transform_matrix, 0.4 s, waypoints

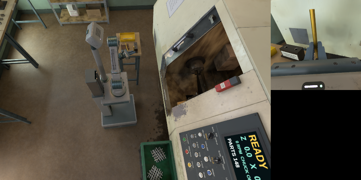R 277 424 112, 94 33 -8, 34 -94 2, 9. Base. Camera 128 -704 1545, 7 41 -91, 99 -13 1
matrix: 0.069 0.337 0.939 0.277 0.042 -0.941 0.335 0.424 0.997 0.017 -0.079 0.112; gripper: 0.009
base: 0.000 0.000 0.000

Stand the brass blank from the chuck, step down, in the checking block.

matrix: 0.096 0.369 0.924 0.313 -0.033 -0.927 0.374 0.547 0.995 -0.066 -0.077 0.113; gripper: 0.000
